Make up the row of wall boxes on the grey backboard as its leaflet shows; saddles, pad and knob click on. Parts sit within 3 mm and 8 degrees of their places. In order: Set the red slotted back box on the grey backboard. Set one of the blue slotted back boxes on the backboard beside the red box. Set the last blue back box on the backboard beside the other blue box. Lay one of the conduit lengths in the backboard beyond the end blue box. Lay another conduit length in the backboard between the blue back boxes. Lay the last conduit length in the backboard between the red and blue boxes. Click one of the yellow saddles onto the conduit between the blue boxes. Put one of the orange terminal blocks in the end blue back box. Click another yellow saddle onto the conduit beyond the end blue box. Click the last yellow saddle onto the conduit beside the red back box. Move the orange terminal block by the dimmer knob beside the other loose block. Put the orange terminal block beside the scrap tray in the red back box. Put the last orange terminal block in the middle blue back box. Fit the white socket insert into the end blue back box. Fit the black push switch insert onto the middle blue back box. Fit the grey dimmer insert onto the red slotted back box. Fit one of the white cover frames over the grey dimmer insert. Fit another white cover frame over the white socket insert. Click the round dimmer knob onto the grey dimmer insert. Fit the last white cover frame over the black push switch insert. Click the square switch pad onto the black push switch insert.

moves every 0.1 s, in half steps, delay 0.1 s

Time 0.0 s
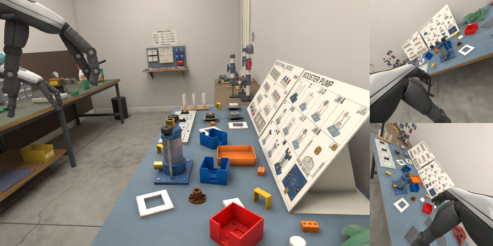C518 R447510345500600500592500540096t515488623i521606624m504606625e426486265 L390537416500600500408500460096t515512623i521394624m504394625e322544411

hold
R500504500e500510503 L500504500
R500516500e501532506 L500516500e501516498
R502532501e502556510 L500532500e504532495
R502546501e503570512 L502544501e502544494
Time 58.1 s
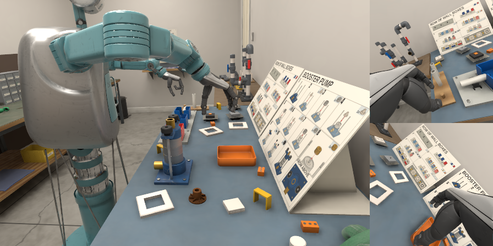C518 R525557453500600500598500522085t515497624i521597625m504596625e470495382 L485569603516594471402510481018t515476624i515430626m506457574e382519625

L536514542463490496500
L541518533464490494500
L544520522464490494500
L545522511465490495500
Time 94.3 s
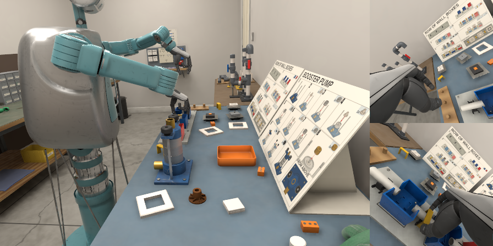C518 R489583535498600501599502489026t514518624i515575625m506544563e478530465 L496536580499600501402500478015t516475624i515431626m507456574e418500622

Rt501496500i500504500m500500507
Rt501500500m500500506
Ri500499500m500499505
R498490499 L507504495
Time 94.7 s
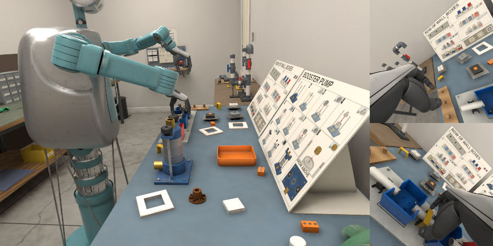C518 R489583535498600501599502489034t515513624i515580625m506544571e478530465 L496536580499600501402500478015t516475624i515431626m507456574e418500622

R498468499m500500502 L518514484500502500500
R503448493500498500500 L535524472
R509436482498496499500e527452483 L550532460500502500500
R517438463498494499500e537438463 L562538452
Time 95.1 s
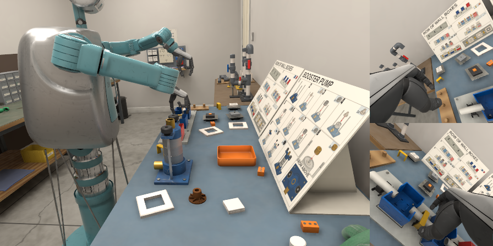C518 R489577535498600501599502489033t515513624i515580625m506543574e480528465 L500539577499600500402499479015t516475624i515431626m507456574e422501621

R526446442500492500500e542432439 L568546447500504497500
R535456421500490500500e538446415 L569548440500504497500
R540460409500490500500e532460400 L564548436500504500500
R539462403499490502500 L556550430500504500500
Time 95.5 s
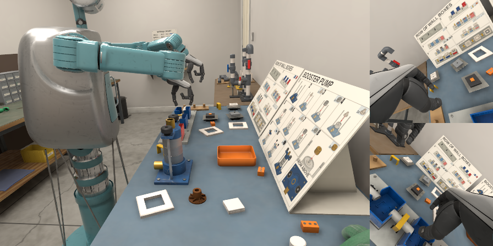C518 R496564521499600501600501496033t515513624i515580625m506544574e489513447 L515549564500600500402500481015t516475624i515431626m507456574e440507609

R542460403499490502500 L547550422e555522441
R542460403498490499500 L534550417500504497500e549520439
R541460405498490499500 L522548412e543524440
R541462405498490499500 L513550410498504499500e539528439
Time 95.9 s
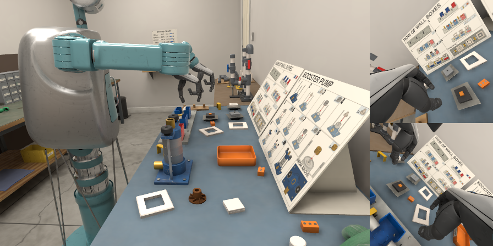C518 R504556500499600501600501504033t515513624i515580625m506544574e490508423 L524560548500600500401500484015t516475624i515431626m507456574e451512596

R544460404498490499500 L509548409e534528438
R542460403500490500500 L505548414498504499500e529528439
R540460402500490500500e458490399 L501550422e523528439
R541460405500490500500 L502552440501504498500
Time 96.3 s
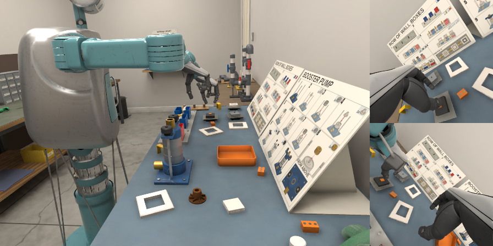C518 R513547480500600501599500511033t515513624i515580625m506544574e483503401 L526570529500600500401500486015t516475624i515431626m507456574e457517583

R541462405498490499500 L501552460
R539464413498490499500 L501546480
R533470424500492500500 L501538493
R526476442500494500500 L501528498
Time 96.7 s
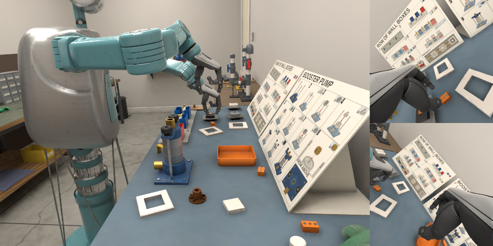C518 R521540461500600500598500519033t515513624i515580625m506544574e473502385 L526580522500600500401500488015t516475624i515431626m507456574e458523577

R517484460498496499500 L501516498
R510490478 L500510500
R505496491500498500500
hold
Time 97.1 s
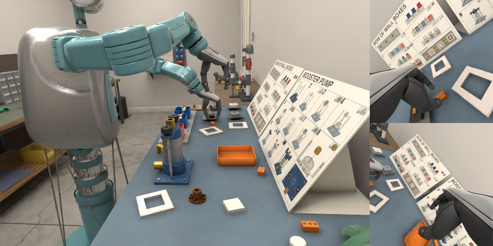C518 R525536453501600500598500521033t515513624i515580625m506544574e470501382 L527584522500600500401500488015t516475624i515431626m507456574e457524577

hold
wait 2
L500510500
L500522500499502502500
L498524499
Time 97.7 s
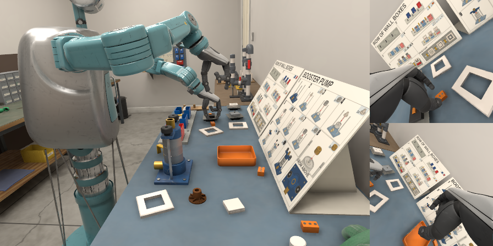C518 R525536453500600500598500522033t515513624i515580625m506544574e470501382 L527584522501600500401501488015t516475624i515431626m507456574e457525577

L500520500
L500514500
L500510500
hold
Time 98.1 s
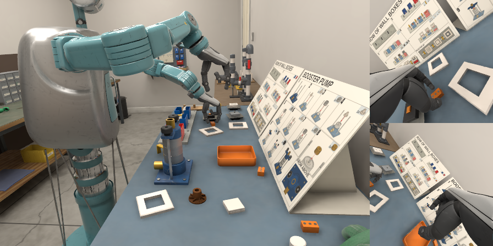C518 R525537453500600500598500522033t515513624i515580625m506544574e470501382 L527589522500600500401500489015t516475624i515431626m507456574e457527576

hold
hold
Lt499495500i500507500
hold
Li500507499
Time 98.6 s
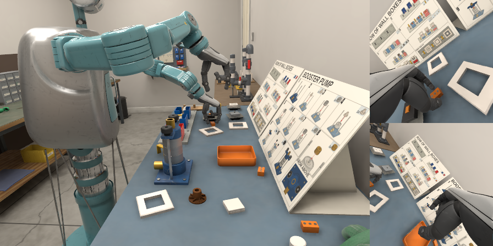C518 R525537453500600500598500522033t515513624i515580625m506544574e470501382 L527589522500600500401500489012t515473624i515434626m507456574e457527576

Lt500496500i501507499
Lt500496500i500506500
Lt500499500i500501500
Lt501497499i501503499m500500499
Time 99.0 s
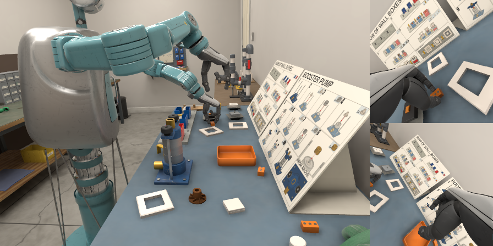C518 R525537453500600500598500522033t515513624i515580625m506544574e470501382 L527589522500600500401500489006t515470625i516440626m507456574e457527576

Lm500500497
Lt501493499i501506499
Lm500500497
Lm500500497
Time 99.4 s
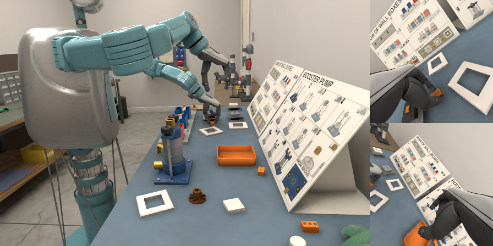C518 R525537453500600500598500522033t515513624i515580625m506544574e470501382 L527589522500600500401500489006t515469624i516440626m507456571e457527576

hold
hold
hold
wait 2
L499482502
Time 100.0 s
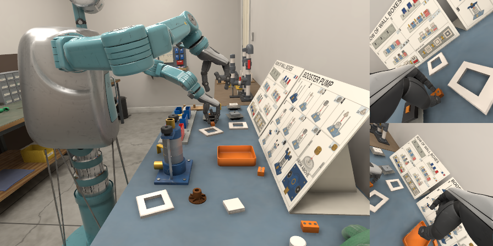C518 R525537453500600500598500522033t515513624i515580625m506544574e470501382 L527589522500600500401500489005t515469625i516440626m507456569e457527576

L497462503500502500500e506476512
L492442507500504500500e503464525
L483434515500508500500
L470438527500508500500
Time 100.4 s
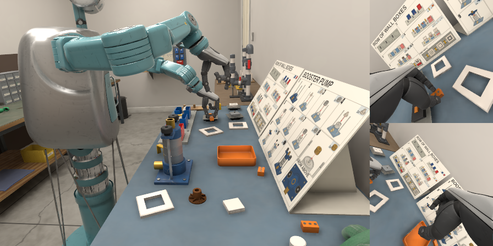C518 R525537453500600500598500522033t515513624i515580625m506544574e470501382 L525579523500600500400500492005t515469625i516440626m507456569e457521581

L456452539500508500500
L441468550500510500500
L431480560499510502500
L426490566500510503500e441486583
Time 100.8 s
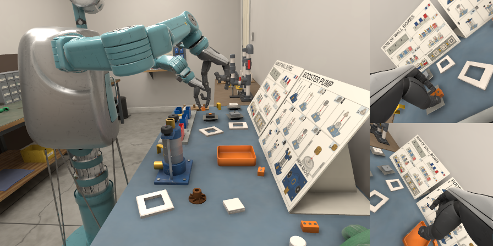C518 R525537453500600500598500522033t515513624i515580625m506544574e470501382 L515571532501600500400501498005t515469625i516440626m507456569e452518591

L425498568502510501500e435484581
L429500563500510500500
L435502555499510502500
L448504545499508502500
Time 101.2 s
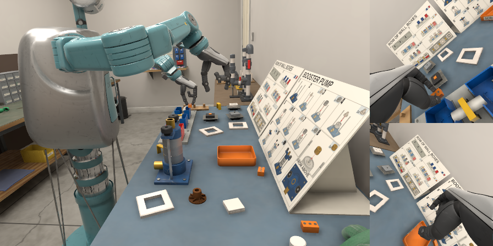C518 R525537453500600500598500522033t515513624i515580625m506544574e470501382 L500570545501600499400501505005t515469625i516440626m507456569e439516608

L461512536500506503500
L474528523502506501500
L484538513
L492538507500504500500
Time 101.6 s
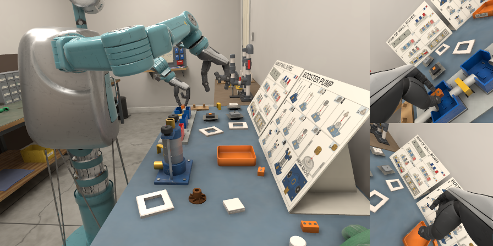C518 R525536453500600500598500522033t515513624i515580625m506544574e470501382 L492574552500600500400500510005t515469625i516440626m507456569e428516616

L497532503
L500522503
L500512500
L500506500
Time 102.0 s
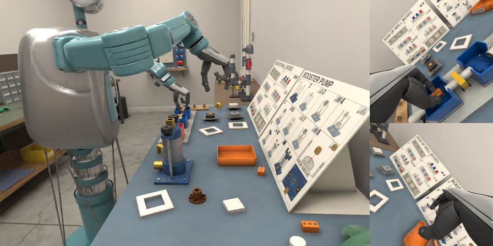C518 R525537453500600500598500522033t515513624i515580625m506544574e470501382 L492580553500600500401500511005t515469625i516440626m507456569e427519616

L500504500
hold
hold
hold
L500504500
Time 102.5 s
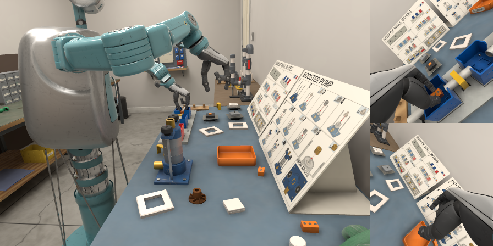C518 R525537453500600500598500522033t515513624i515580625m506544574e470501382 L492581553500600500401500511005t515469625i516440626m507456569e427519616

L500510500499500502500
L502512501
L503510500497500500500
hold
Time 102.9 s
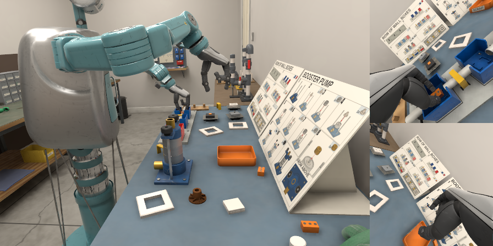C518 R525537453500600500598500522033t515513624i515580625m506544574e470501382 L492583553499600498401500511005t515469625i516440626m507456569e427520616

hold
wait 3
L499502502
L499504502500502500500
L497504500
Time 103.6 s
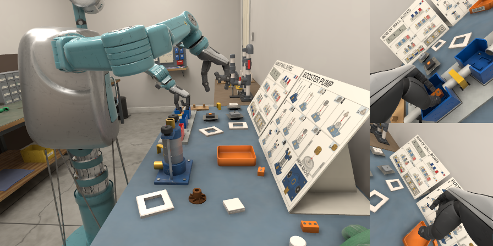C518 R525537453500600500598500522033t515513624i515580625m506544574e470501382 L492583553500600498401500511005t515469625i516440626m507456569e426521616

L500506500
L500506500
L500506500
hold
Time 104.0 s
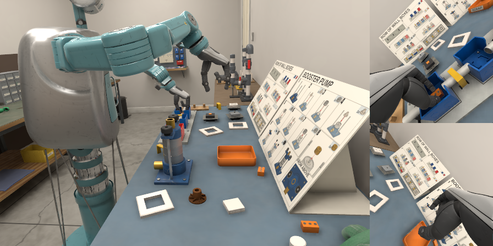C518 R525537453500600500598500522033t515513624i515580625m506544574e470501382 L492584553500600498401500512005t515469625i516440626m507456569e426521616

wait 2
Lt500497499i500503499
L500502500t500499500i500501500
Lt500501500i500499500
L500502500t500502500i500498500
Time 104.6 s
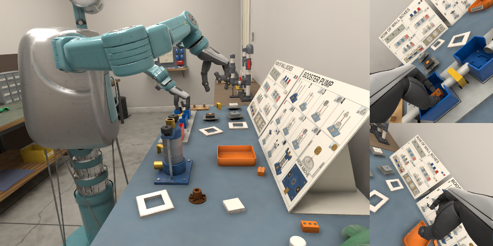C518 R525537453500600500598500522033t515513624i515580625m506544574e470501382 L492585553500600498401500512006t515470625i516440627m507456569e426521616

L500502500t500503500i500498500
Lt500503500i500497500
L500496500t500505499i499493499m500500502
L500488500m500501504e503488503
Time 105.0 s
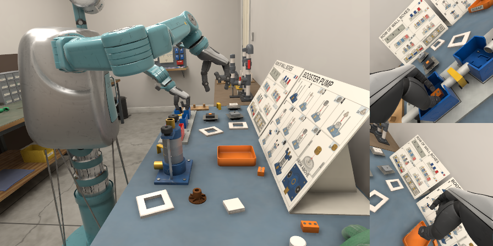C518 R525537453500600500598500522033t515513624i515580625m506544574e470501382 L492585553500600498401500512007t515470625i516439626m507456568e426521616

L500482500t500507500e503484503
L500482500i499493500m499500502
L500486500t500507501i499493500m499500502
L500492500t500501500i499497500
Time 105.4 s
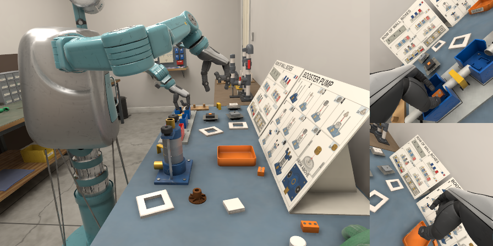C518 R525536453500600500598500522033t515513624i515580625m506544574e470501382 L492582552500600498401500512011t515472624i515436625m507457572e426519616

Lt500495499i500502500m500500501
Lm500500498
Li501503500m500500497
Lm500500497
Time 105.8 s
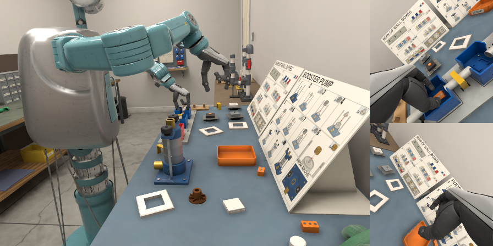C518 R525537453500600500598500522033t515513624i515580625m506544574e470501382 L492581552500600498401500512009t515470623i515435625m506457572e426519616

Lt500503501i500498501m500499502
L500498500t500500501i500501500m500500502
L500494500t500502501i499499500m500500503
L500496500501500498500t500497499i500503499m500500499
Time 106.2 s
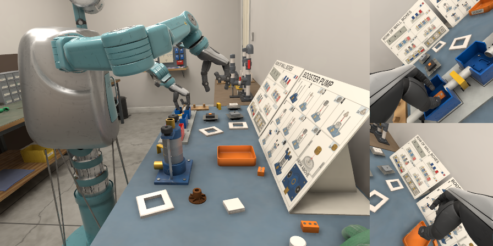C518 R525537453500600500598500522033t515513624i515580625m506544574e470501382 L492580552500600498401500512009t515471624i516436625m506457573e426519616

L500504500503500500500t500496500i500503500m500500501
L500510500503502500500
L500508500503502500500i500502501
L500502500t500497500i500503500
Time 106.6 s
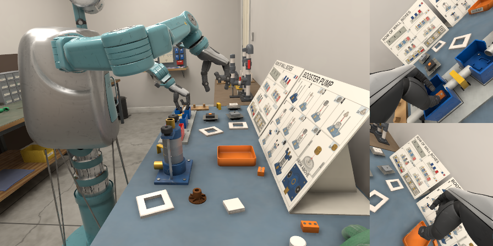C518 R525537453500600500598500522033t515513624i515580625m506544574e470501382 L492581553500600500401500512004t515467624i516438625m506457574e427519616

L500500500t500496500i500504500
Li500505500
Lt500499500i500501500
Lt500497499i501504499m500500498
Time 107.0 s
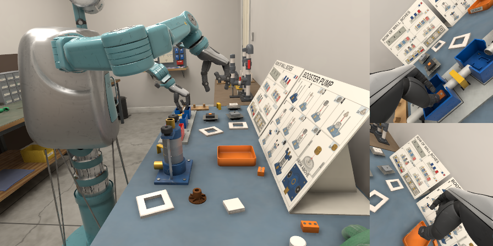C518 R525537453500600500598500522033t515513624i515580625m506544574e470501382 L492581553500600500401500513000t516463624i516444625m506457573e427519616

Lt499500500i500501500m500499500
Lt500497499i500504499m500500499
Lm500500498
L500502500t500500501i500500501m500500501
L500506500t500500501i500500501m500500501
L500510500t500499500i500501500m500500499
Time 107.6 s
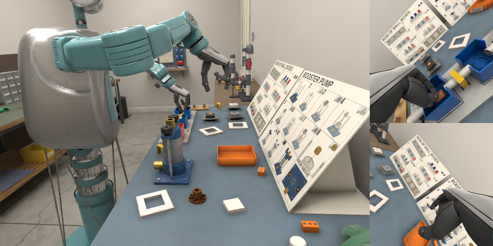C518 R525537453500600500598500522033t515513624i515580625m506544574e470501382 L492581553500600500401500513000t515461623i516446625m506457572e427519616

L500510500t500501500i500499500m500500501
L499506502t500501500
L497502500
L497500500
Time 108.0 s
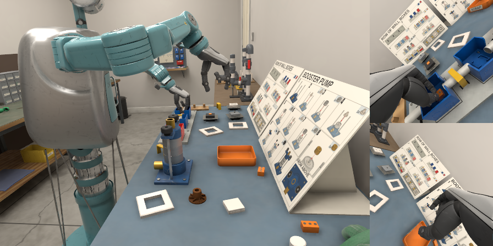C518 R525537453500600500598500522033t515513624i515580625m506544574e470501382 L492583553500600500401500512000t515462624i516444626m506457574e426520616

L497500500
L496502499
L497502497
L497502497
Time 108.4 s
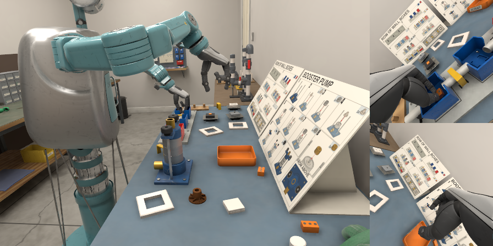C518 R525537453500600500598500522033t515513624i515580625m506544574e470501382 L491583553500600500401500513000t515462624i516444626m506457574e426520616

hold
L499500504
L499500507
Li500501499
